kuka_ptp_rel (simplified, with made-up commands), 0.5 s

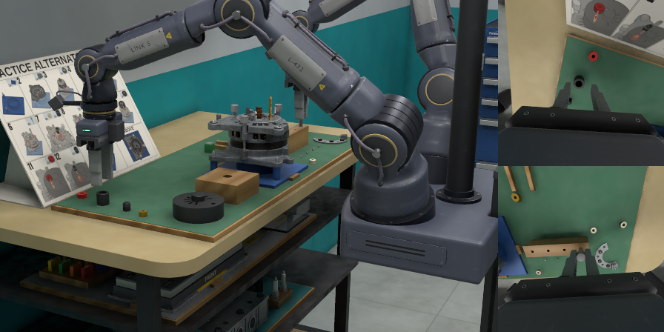R joints -3 20 -5 105 -22 57 9, 434 -255 93, 0 0 -100, 3 -100 0, 15. L joints 3 46 -16 62 -9 68 1, 590 348 67, 0 0 -100, 20 -98 0, 38. Torso joints 498. Base. Camera -387 1596 547, 44 -85 -28, -89 -46 1

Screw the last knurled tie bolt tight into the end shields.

R: PTP_REL {A1 -2.15, A2 -4.82, A3 1.39, A4 -4.86, A5 1.27, A6 10.20, A7 -1.52}
R: GRIP(0.0)
